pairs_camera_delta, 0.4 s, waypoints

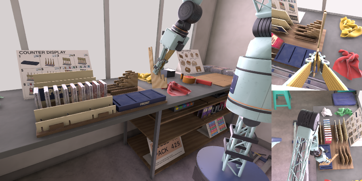R 131 -121 860, -37 72 58, 76 -12 64, 4. Base. Camera 354, 4 -94 -34

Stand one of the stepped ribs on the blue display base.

position x=+5 y=+4 z=-1 rotation rx=+15.5 ry=+4.6 rz=+8.7 grip=-4 | base forward=+0 left=+0 turn_left=+0.0
